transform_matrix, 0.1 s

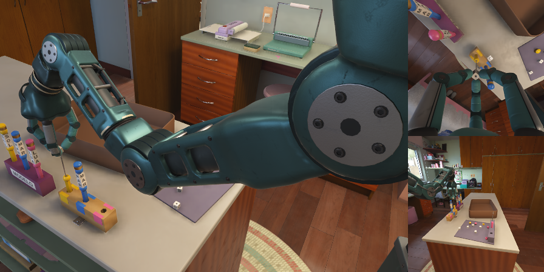R 609 -200 189, 0 0 -100, -100 -8 0, 14, tips 0 -16 152, 13 8 151, -12 7 151. Base. Camera 158 244 614, 20 -80 -56, -96 -28 6
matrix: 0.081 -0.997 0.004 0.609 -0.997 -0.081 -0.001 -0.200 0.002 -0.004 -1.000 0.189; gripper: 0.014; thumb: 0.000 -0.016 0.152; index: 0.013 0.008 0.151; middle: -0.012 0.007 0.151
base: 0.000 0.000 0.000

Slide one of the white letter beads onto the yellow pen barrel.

matrix: 0.105 -0.994 0.002 0.607 -0.994 -0.105 -0.002 -0.199 0.002 -0.002 -1.000 0.179; gripper: 0.000; thumb: 0.000 -0.014 0.151; index: 0.009 0.006 0.149; middle: -0.007 0.005 0.149
